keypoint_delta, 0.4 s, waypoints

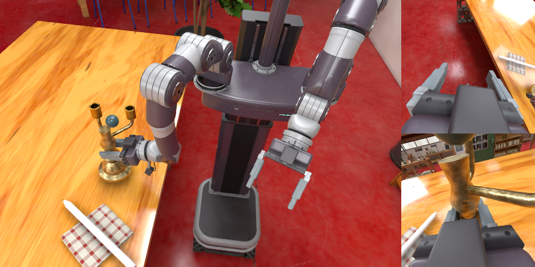R -267 737 601, -95 23 19, 20 0 98, 43. L 201 567 348, -40 65 -65, -86 0 52, 94. Camera 871, 5 73 68, 100 -6 0

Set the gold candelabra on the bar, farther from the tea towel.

R387498586506499560523499533 L500500500497499503504499498
